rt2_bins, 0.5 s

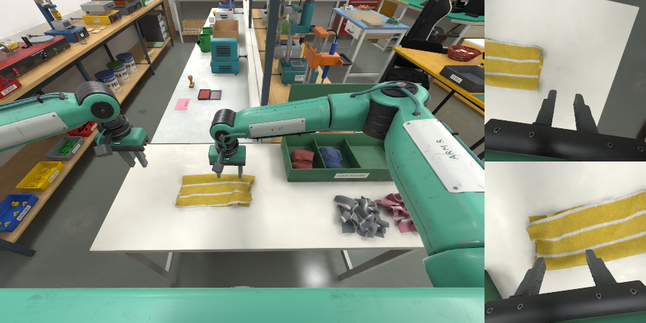R 527 46 113, 0 0 -100, 2 100 0, 63. L 507 322 198, 0 1 -100, 0 100 1, 28. Base. Head 0 49. Camera 134 2 630, 66 0 -75, 0 -100 0

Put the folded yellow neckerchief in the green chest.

0 134 164 94 128 128 132 93 128 128 128 128 128 128 191 128 128 128 128 128
